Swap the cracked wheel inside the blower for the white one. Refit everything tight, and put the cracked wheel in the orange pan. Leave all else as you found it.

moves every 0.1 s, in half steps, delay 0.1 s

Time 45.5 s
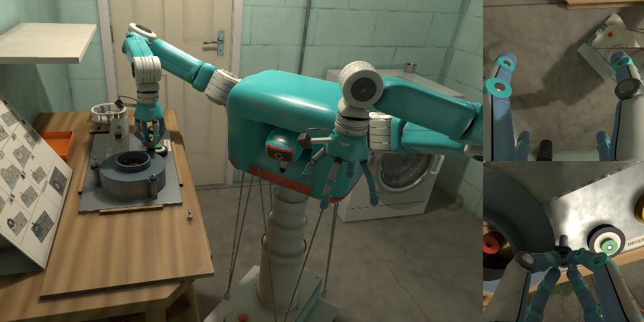C528 R440622505500600500573500569015t500486623i514500623m500514623r486500623e420564574 L555597412500600500417500556126t500573623i573500623m500427623r427500623e624565411

R502496499500380500500
R501498502499380498500
R501498502500380500500e501500502
R501498502500380500500
R501496502500380500500m500499500
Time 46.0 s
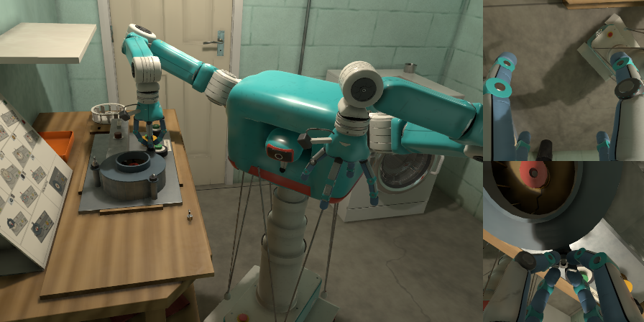C528 R440622505500600500481500598016t500486623i514500623m500515623r486500623e420565573 L555597412500600500417500556126t500573623i573500623m500427623r427500623e624565411

R501498502500380500500
R500498500500378500500
R500498500500380500500m500498499e500500500
R501498502500380500500
R503496501501380502500
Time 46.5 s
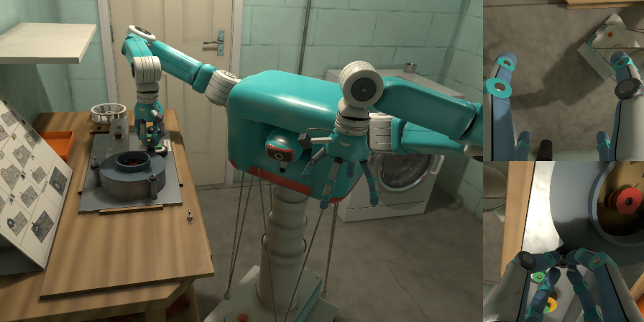C528 R440622505500600500403500525016t500485623i514500623m500515623r486500623e419566573 L555597412500600500417500556126t500573623i573500623m500427623r427500623e624565411

R502498499501380502500
R500498500502380499500t500501499e499500498
R500496500502380499500
R503496501500380500500
R503494501500380500500
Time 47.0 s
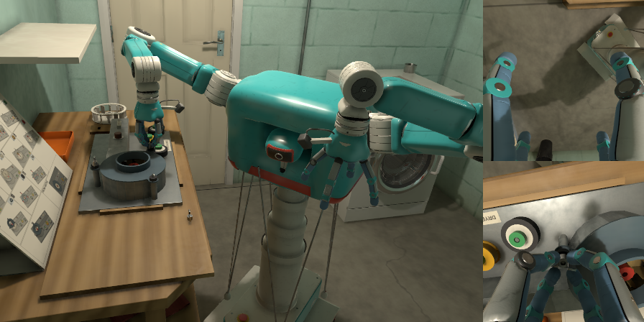C528 R440622505500600500444500417016t500485623i514500623m500514623r486500623e419567573 L555597412500600500417500556126t500573623i573500623m500427623r427500623e624565411

R501490502500388500500
R500478500500430500500
R501468502500482500500e504490501
R503476501500544500500e506486500
R501490502500594500500m500501500e504490501
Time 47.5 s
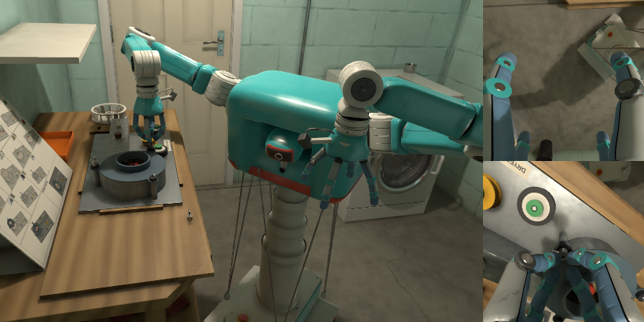C528 R440617505500600500499500400014t500486623i514500623m500513623r486500623e419567573 L555597412500600500417500556126t500573623i573500623m500427623r427500623e624565411

R500496500500616500500t500500501
R500498500500620500500
R501498502500620500500
R501498502500620500500
R501498502498620501500e504492505
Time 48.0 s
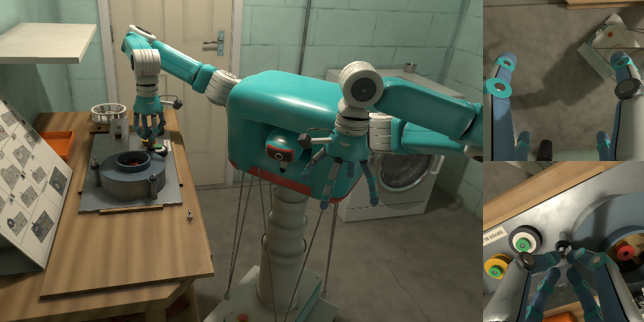C528 R440617505500600501412500453015t500486623i514500623m500514623r486500623e419565573 L555597412500600500417500556126t500573623i573500623m500427623r427500623e624565411

R501498502498620501500
R503496501500620500500
R501498502500620500500
R500498500498620501500
R501498502498620501500e505492503
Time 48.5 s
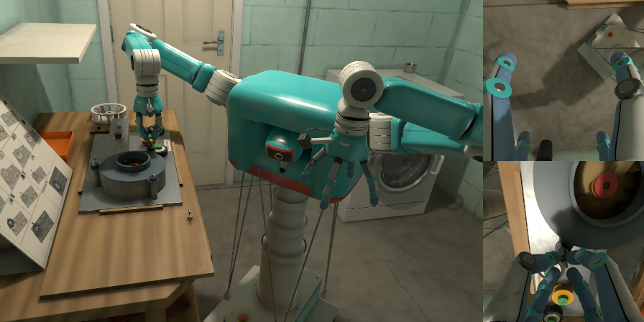C528 R440617505500600501419499559015t500486623i514500623m500514623r486500623e420564573 L555597412500600500417500556126t500573623i573500623m500427623r427500623e624565411

R503496501500620500500
R503496501500620500500
R501498502500620500500
R499498503498620501500
R501498502498620501500e504492501
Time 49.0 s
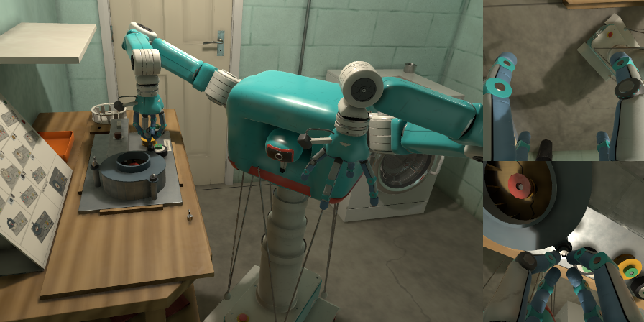C528 R440617505500600501519499598015t500486623i514500623m500514623r486500623e420563573 L555597412500600500417500556126t500573623i573500623m500427623r427500623e624565411

R501498502500620500500
R502496499500620500500
R500498500500620500500
R501498502498620501500
R501500502498612501500e504492501
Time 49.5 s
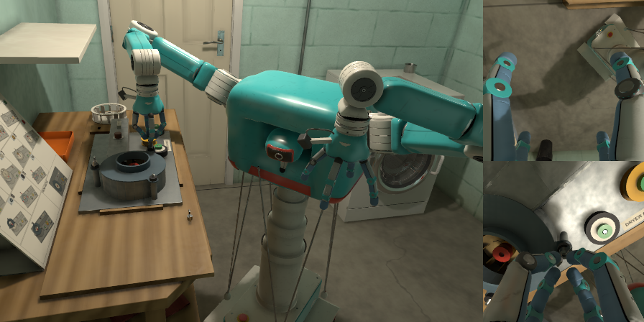C528 R440617505500600500597500526015t500486623i514500623m500514623r486500623e421562574 L555597412500600500417500556126t500573623i573500623m500427623r427500623e624565411

R501516502500570500500
R501528502500526500500
R501522502
hold
R503498501
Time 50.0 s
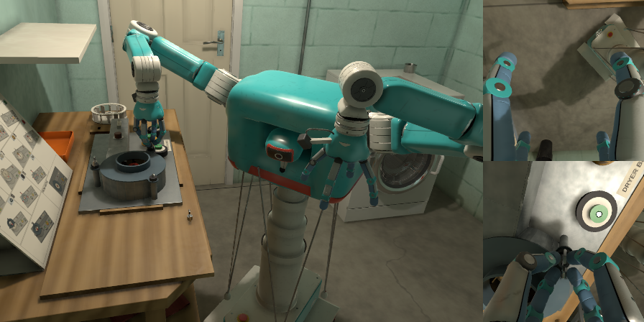C528 R440622505500600500599500483015t500486623i514500623m500514623r486500623e421562574 L555598412500600500417500556126t500573623i573500623m500427623r427500623e624565411

hold
R500498500500492500500
R500498500500450500500
R501498502500406500500
R501498502500384500500
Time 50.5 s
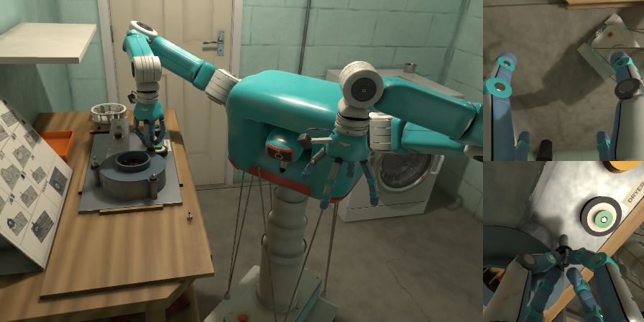C528 R440622505500600500600500509015t500486623i515500624m500514623r486500623e421562573 L555597412500600500417500556126t500573623i573500623m500427623r427500623e624565411

R501498502500380500500
R500498500501380502500e501500497
R500498500501380502500
R503498501502380499500r501500500
R501498502502380499500i499500499
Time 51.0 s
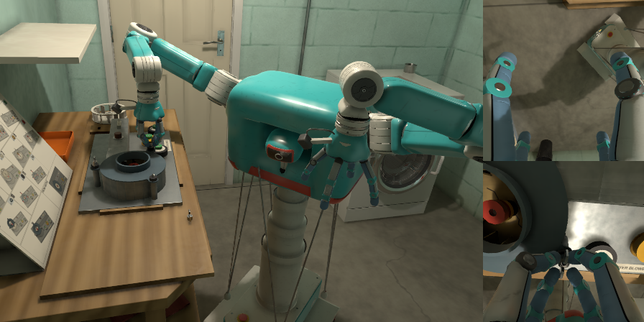C528 R440622505499600500546500589015t500486623i515500624m500514623r485500623e420564573 L555598412500600500417500556126t500573623i573500623m500427623r427500623e624566411

R500498500500380500500e500500500
R500498500500380500500r501500500
R503496501500380500500
R501498502500380500500
R500498500500380500500
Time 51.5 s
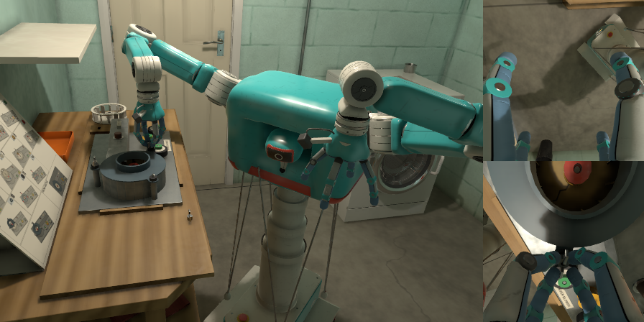C528 R440622505500600500432499573015t500486623i515500623m500514623r485500623e420565573 L555597412500600500417500556126t500573623i573500623m500427623r427500623e624566411

R503496501500380500500e499500498
R501496502502380499500r502500500
R501498502502380499500
R502498499500380500500
R500498500500378500500r502500499e500500500
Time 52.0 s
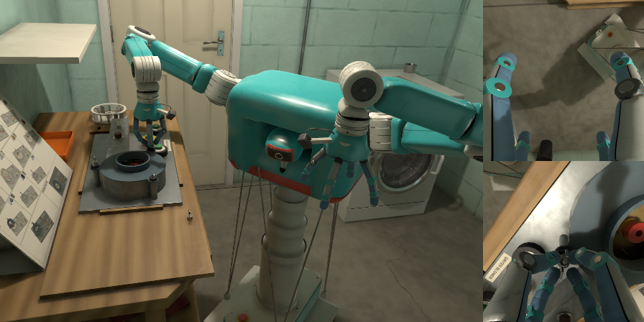C528 R440622505500600501402500481015t500486623i515500623m500514623r485500624e419566573 L555597412500600500417500556126t500573623i573500623m500427623r427500623e624565411

R501498502500378500500
R503496501500380500500
R500494500500380500500
R500490500500388500500
R503478501500430500500i498500500e504492499
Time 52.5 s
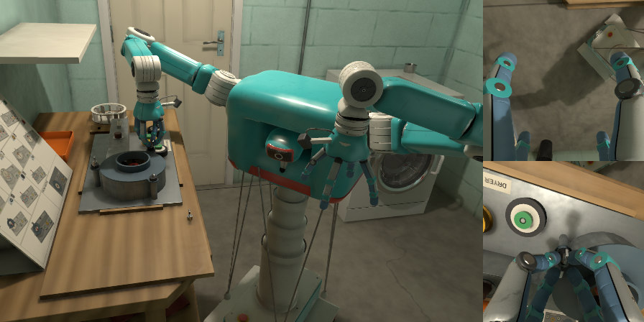C528 R440621505500600500475500403015t500486623i515500623m500514623r485500624e419567573 L555597412500600500417500556126t500573623i573500623m500427623r427500623e624565411

R503468501500482500500r502500499
R500476500501546502500i499500500r502500498
R500490500500594500500r500500499
R501498502500616500500i501500500r499500500
R501498502500620500500
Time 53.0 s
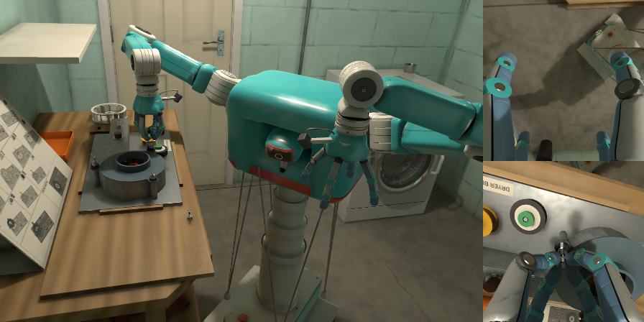C528 R440617505500600500460500409015t500486623i513500623m500514623r487500622e419566573 L555597412500600500417500556126t500573623i573500623m500427623r427500623e624565411

R501498502500620500500e504492501
R501498502498620501500
R501496502498618501500
R501496502498620501500
R500498500500620500500
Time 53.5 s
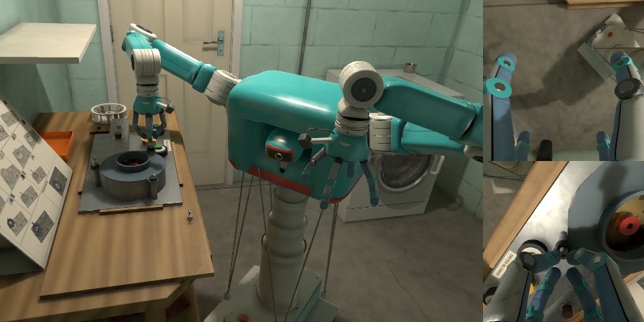C528 R440617505500600500400500496015t500486624i514500623m500514623r486500623e420565573 L555597412500600500417500556126t500573623i573500623m500427623r427500623e624566411

R502498499500620500500e502492499
R503498501498620501500
R501496502498620501500
R501498502500618500500
R501498502500620500500e504492501
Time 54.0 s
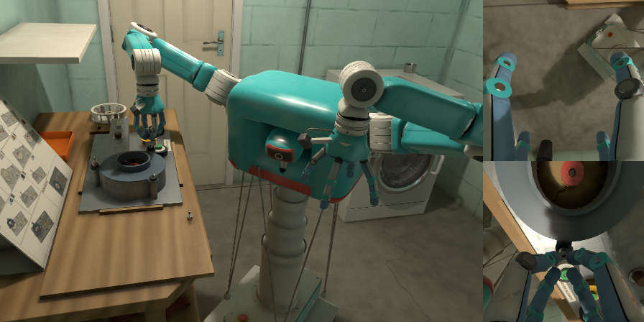C528 R440617505500600500453500588015t500486624i514500623m500514623r486500623e420564573 L555597412500600500417500556126t500573623i573500623m500427623r427500623e624565411

R501498502498620501500
R501496502498620501500
R501496502500620500500
R500498500500620500500
R502498499498620501500e504490501
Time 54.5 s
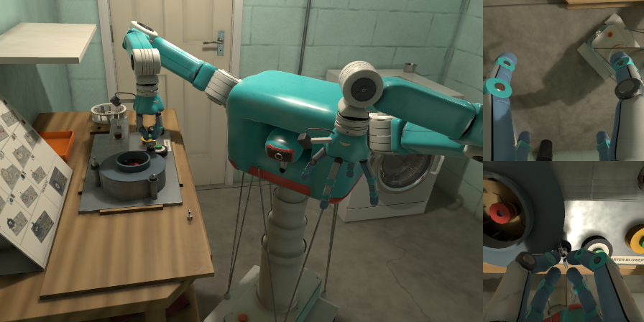C528 R440617505500600501560500580015t500486624i514500623m500514623r486500623e421563574 L555597412500600500417500556126t500573623i573500623m500427623r427500623e624566411

R501498502498620501500
R501496502500618500500
R501500502500612500500
R501516502500570500500
R501530502500524500500
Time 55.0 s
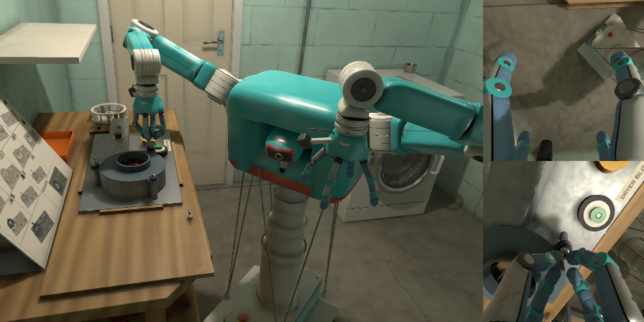C528 R440617505500600500599500488015t500486624i514500623m500514623r486500623e421561574 L555597412500600500417500556126t500573623i573500623m500427623r427500623e624565411

R501522502
R501506502500500500500
hold
hold
R502498499500450500500
R502498499500400500500e500498500
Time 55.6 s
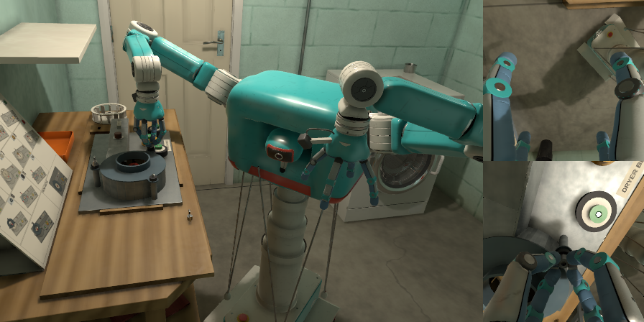C528 R440621505500600501599500484015t500486624i514500623m500514623r486500623e421562574 L555597412500600500417500556126t500573623i573500623m500427623r427500623e624565411

R501498502500382500500
R501498502500380500500
R501498502500380500500t500500499
R500498500500380500500e501500497
R503498501500380500500m500499500
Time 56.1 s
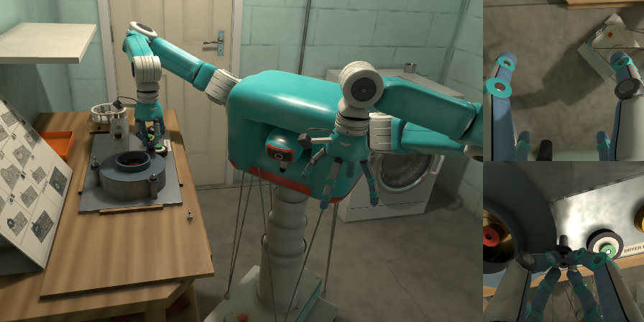C528 R440622505500600500565500576016t500486624i514500623m500515623r486500623e420563574 L555597412500600500417500556126t500573623i573500623m500427623r427500623e624565411

R503496501501380502500
R501498502500380500500
R501498502502380499500m500499500
R501496502500380500500e501500497
R500496500500380500500m500499500
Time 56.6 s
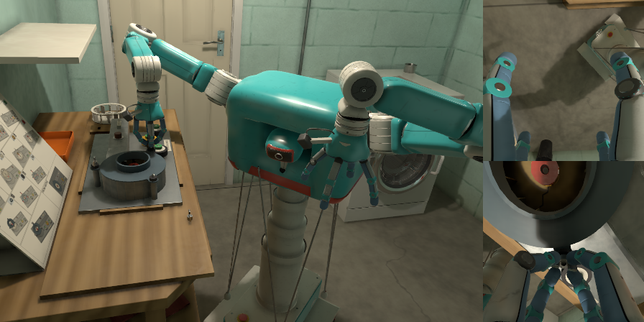C528 R440622505500600500470500595016t500485623i514500623m500515623r486500623e420564573 L555597412500600500417500556126t500573623i573500623m500427623r427500623e624565411

R500498500500380500500
R500498500500380500500t500501500m500498500
R501498502500380500500
R503498501500380500500e500500500
R502498499500382500500
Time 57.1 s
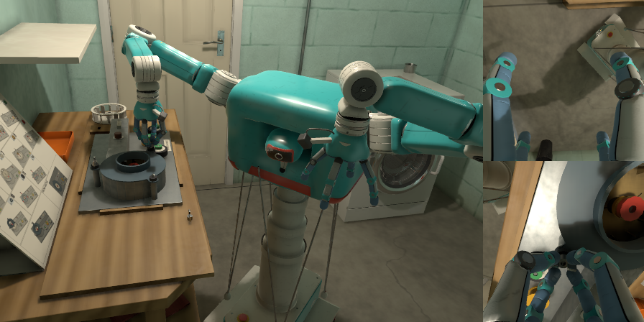C528 R440621505500600500400500503016t500485623i514500623m500514624r486500623e419566573 L555597412500600500417500556126t500573623i573500623m500427623r427500623e624565411

R500498500500380500500
R501498502502380499500m500498499
R503496501503380501500t500501500e499500496
R503494501501380502500
R501490502500388500500
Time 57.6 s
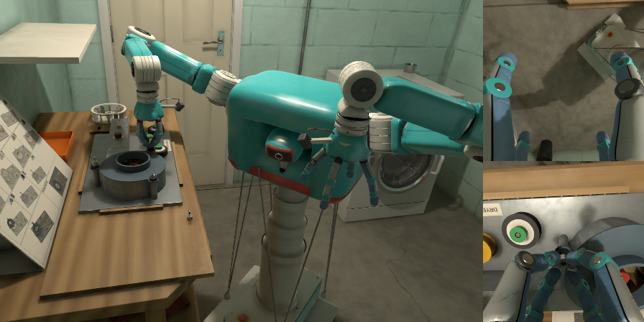C528 R440621505500600501454501411015t500486623i514500623m500514624r486500623e419566573 L555598412500600500417500556126t500573623i573500623m500427623r427500623e624565411

R501478502500430500500
R502468499500482500500
R502476499500546500500m500499499
R501490502500596500500m500501500e504490501
R499496503500616500500t500499500e505490503
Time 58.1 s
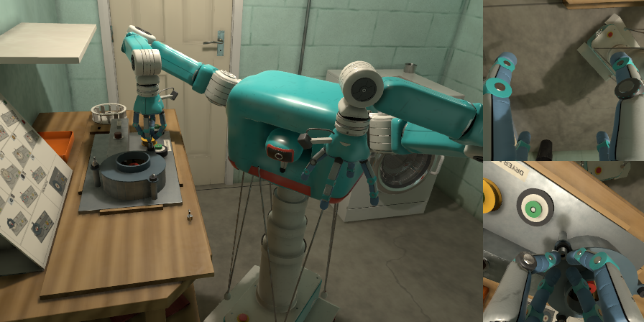C528 R440617505500600500490500400013t500486623i514500623m500513623r486500623e419566573 L555597412500600500417500556126t500573623i573500623m500427623r427500623e624565411

R501498502498620501500
R501498502498618501500
R501498502500620500500
R500498500500620500500e502492499
R502498499498620501500
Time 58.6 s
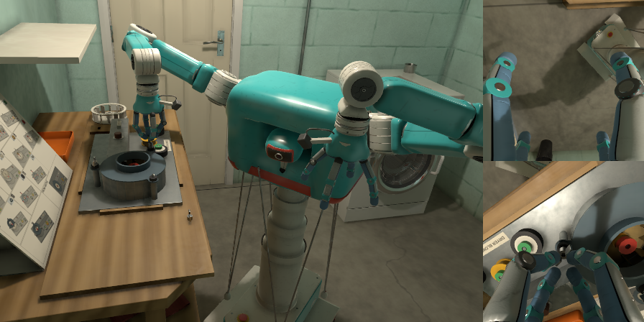C528 R440617505500600501407500464015t500485623i514500623m500514623r486500623e420565573 L555597412500600500417500556126t500573623i573500623m500427623r427500623e624565411

R503496501498620501500
R501498502500620500500
R499498503500620500500
R501498502498620501500e505492503
R501498502498618501500
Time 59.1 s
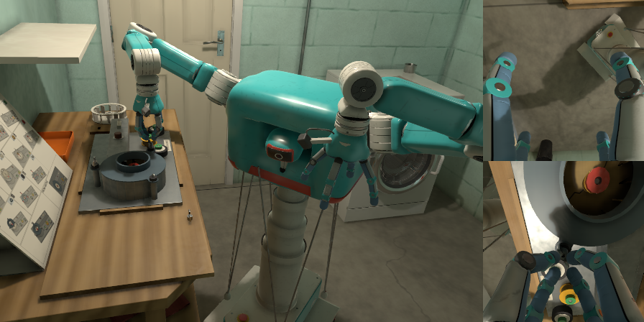C528 R440617505500600501420499560015t500485623i514500623m500514623r486500623e420564573 L555597412500600500417500556126t500573623i573500623m500427623r427500623e624565411

R503496501498620501500
R501498502500620500500
R500498500500620500500
R500496500498620501500e504492501
R501496502498620501500
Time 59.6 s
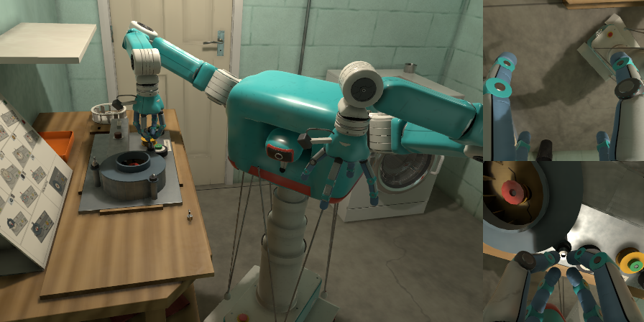C528 R440617505500600501529499596015t500485623i514500623m500514623r486500623e421562574 L555597412500600500417500556126t500573623i573500623m500427623r427500623e624565411

R503496501500620500500
R501498502500620500500
R501498502500620500500e504492501
R501502502498612501500
R501516502498570501500
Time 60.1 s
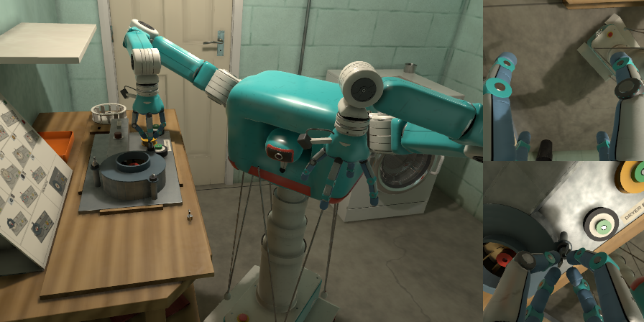C528 R440617505500600501599500515015t500485623i514500623m500514623r486500623e422561574 L555598412500600500417500556126t500573623i573500623m500427623r427500623e624565411

R501530502500526500500
R501522502
hold
hold
hold
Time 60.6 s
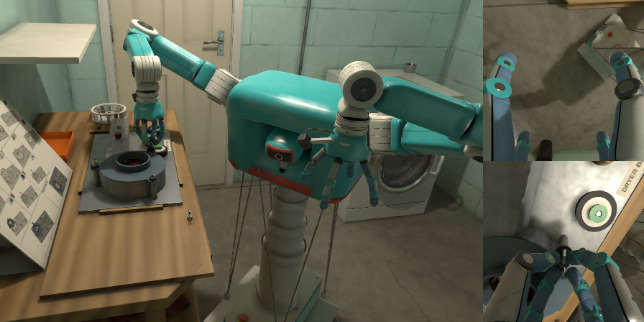C528 R440621505500600500599500483015t500485623i514500623m500514623r486500623e421561574 L555597412500600500417500556126t500573623i573500623m500427623r427500623e624566411

R500498500500450500500
R500498500500400500500
R500496500500382500500e499500498
R501496502500380500500
R503498501500380500500
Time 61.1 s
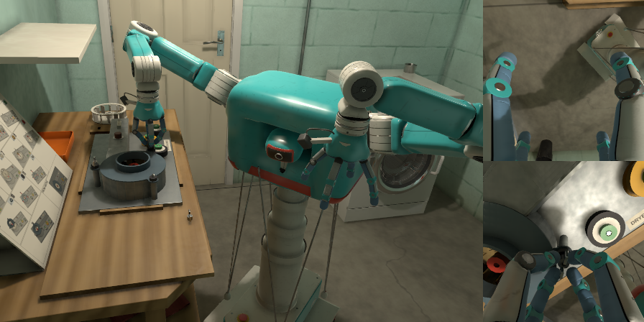C528 R440621505500600500591500541015t500485623i515500623m500514623r486500623e421562574 L555597412500600500417500556126t500573623i573500623m500427623r427500623e624565411

R501498502502380499500
R500498500502380499500r500500501
R501498502500380500500i499500500e501500502
R501498502500380500500
R503496501500380500500
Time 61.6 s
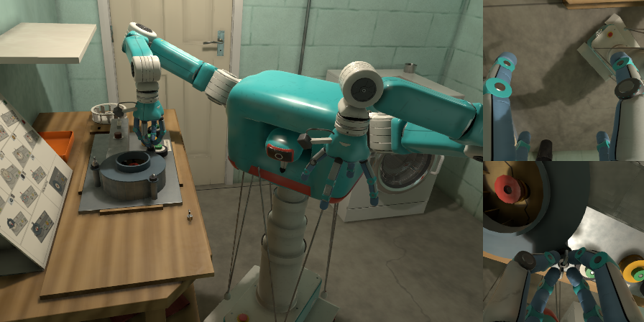C528 R440621505500600501503499600015t500485623i515500623m500514623r485500624e420563573 L555598412500600500417500556126t500573623i573500623m500427623r427500623e624565411

R500498500500380500500r501500499
R501498502500380500500
R503498501500380500500e500500500
R501498502500380500500i499500499
R501496502500380500500
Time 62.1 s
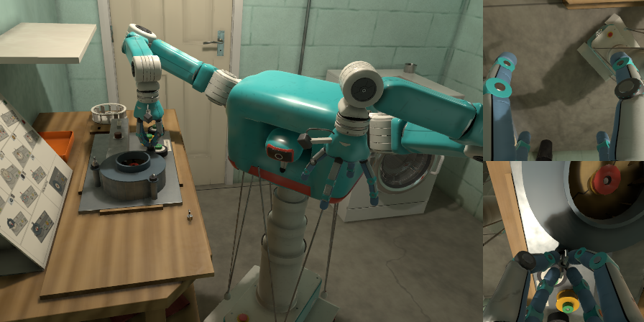C528 R440621505500600500411500546015t500485623i515500624m500514623r485500623e420564573 L555597412500600500417500556126t500573623i573500623m500427623r427500623e624565411

R501498502500380500500i498500499
R500498500500378500500e500500500
R500496500502380499500
R502496499501380502500r501500499
R501498502500380500500r502500499
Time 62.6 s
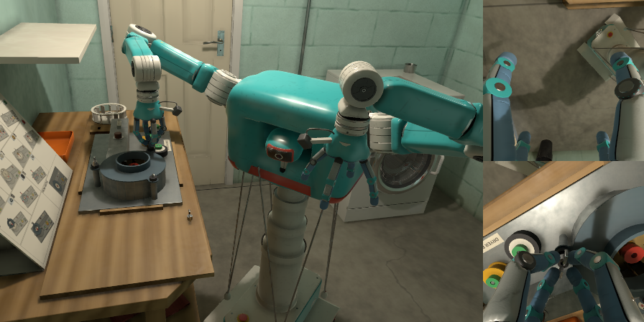C528 R440621505500600500420500440015t500485623i514500623m500514623r485500623e420565573 L555597412500600500417500556126t500573623i573500623m500427623r427500623e624565411

R501494502500380500500
R500490500500388500500e502498499
R500478500500430500500
R503466501500482500500
R503474501501542502500
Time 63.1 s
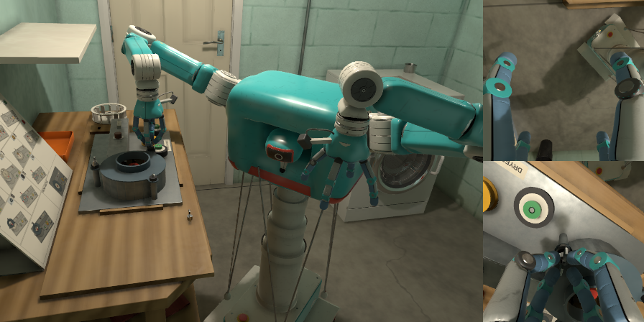C528 R440619505500600500504500400015t500485623i514500623m500514623r485500623e419566573 L555598412500600500417500556126t500573623i573500623m500427623r427500623e624566411

R501490502500588500500i501500500r500500501
R500498500500608500500r499500500
R501498502500612500500e502494499
R501498502500612500500
R501498502498612501500
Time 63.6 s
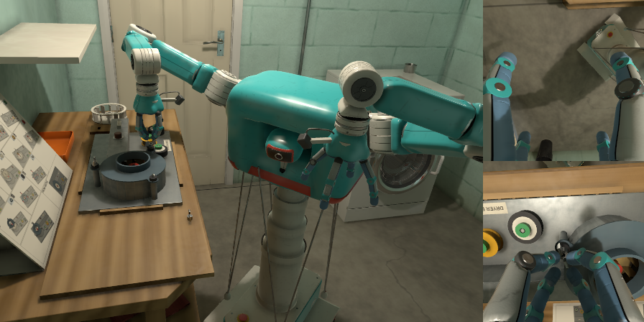C528 R440616505500600501435500424015t500485623i514500623m500514623r486500623e420564573 L555597412500600500417500556126t500573623i573500623m500427623r427500623e624565411

R500498500498612501500
R500498500500612500500e504490501
R503498501500614500500
R503496501498612501500
R501498502498612501500
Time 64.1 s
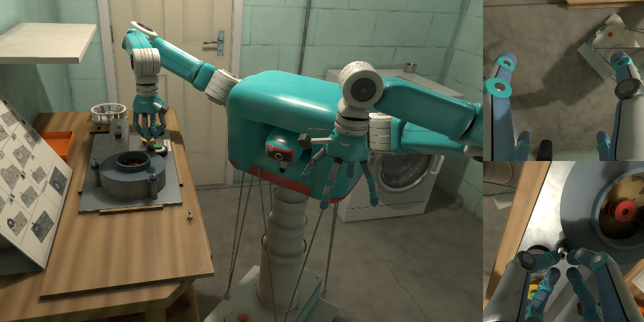C528 R440616505500600501400500508015t500485623i514500623m500514623r486500623e421563573 L555598412500600500417500556126t500573623i573500623m500427623r427500623e624565411

R499498503500612500500
R501498502500612500500
R501496502498612501500e504492501
R501496502498612501500
R503502501500604500500
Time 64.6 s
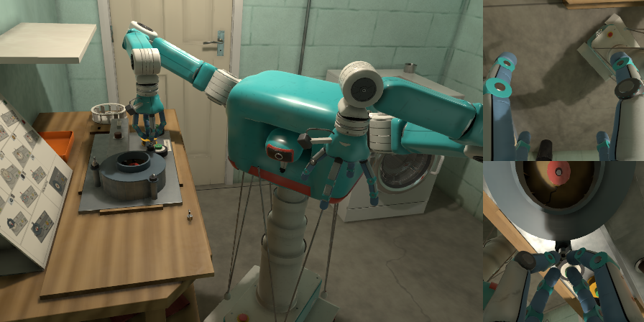C528 R440617505500600501457499590015t500485623i514500623m500514623r486500623e421562574 L555597412500600500417500556126t500573623i573500623m500427623r427500623e624565411

R501524502500566500500
R500540500500524500500
R501530502
hold
hold
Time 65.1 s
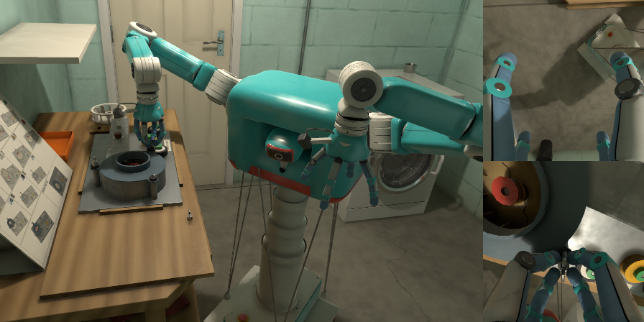C528 R440622505500600501516499599015t500485623i514500623m500514623r486500623e420563573 L555597412500600500417500556126t500573623i573500623m500427623r427500623e624565411

hold
R500498500500454500500t500505500i496500500m500495500r504500500
R500498500500408500500e502498499
R501498502500390500500t500505500i501500500m500495500r500500501
R503496501500388500500t500502499i498500499m500497499r502500499
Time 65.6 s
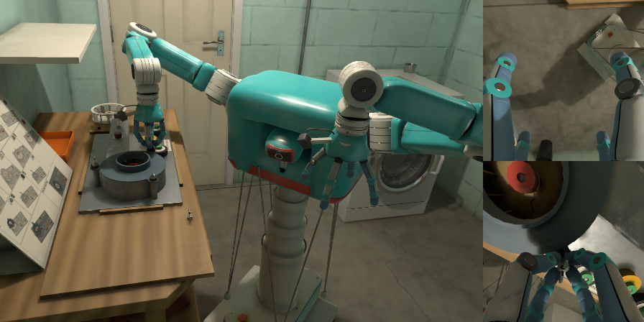C528 R440623505500600500483500599011t500488624i513500623m500512624r486500623e420563573 L555598412500600500417500556126t500573623i573500623m500427623r427500623e624565411

R501498502500388500500t500505497i492500496m500492495r508500496
R501498502500388500500t500506496i489500495m500490494r510500495
R501498502500388500500i491500496m500491495r509500496e500500500
R501498502500390500500r508500496
R503496501501388502500
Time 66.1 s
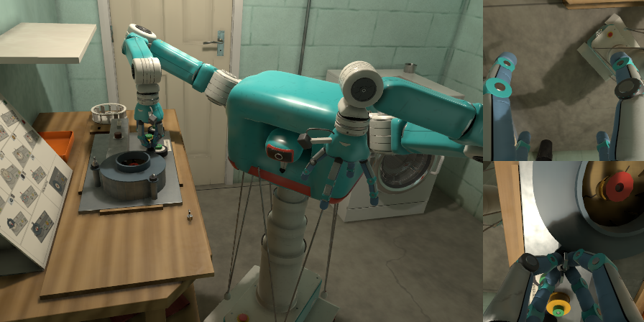C528 R440623505500600500406500535009t500489623i512500623m500511623r488500623e420564574 L555597412500600500417500556126t500573623i573500623m500427623r427500623e624565411

R501496502503396501500i493500497
R500490500502436499500
R503480497
R511468482500502500500
R523460461500512500500e503474455
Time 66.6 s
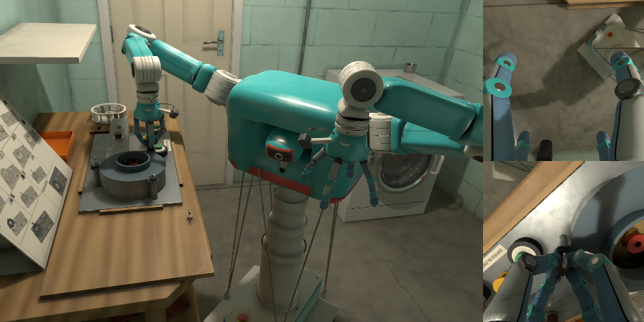C528 R440622505500600501406500466009t500489623i512500623m500511623r488500623e420565573 L555598412500600500417500556126t500573623i573500623m500427623r427500623e624565411

R536470434500520500500e505468423
R547488416498526501500e507472401
R553498408498528501500e512478391
R554498405500528500500e521480388
R553498408500526500500e530484394
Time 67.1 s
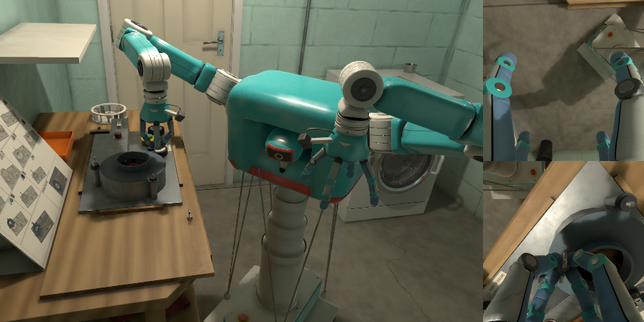C528 R450616486500600500401500484009t500489623i512500623m500511623r488500623e421558551 L555597412500600500417500556126t500573623i573500623m500427623r427500623e624565411

R552498406498526501500e535488399
R551500408498526501500e541492403
R551504408498526501500e546498406
R551516408498528501500e549508409
R549528411497528499500e552516412
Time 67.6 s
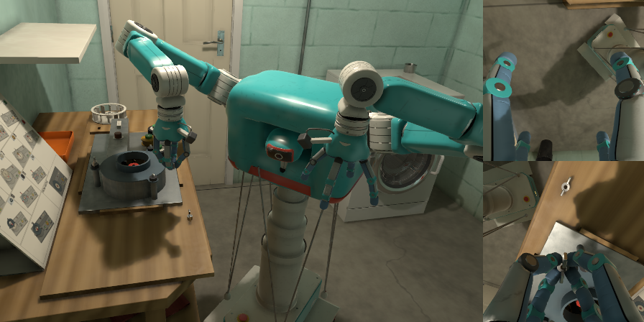C528 R464616460499600501400499509009t500489623i512500623m500511623r488500623e431555523 L555597412500600500417500556126t500573623i573500623m500427623r427500623e624565411

R546542418497526499500
R543552424498526501500
R542560426498526501500
R541564430498526501500
R530566449498522501500
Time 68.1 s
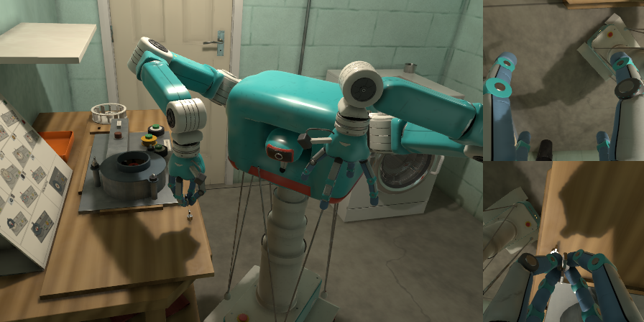C528 R476629437500600501406500535009t500489623i512500623m500511623r488500623e446563501 L555597412500600500417500556126t500573623i573500623m500427623r427500623e624565411

R516564472498518501500
R507548489
R502530499
R501512502500500500500
hold
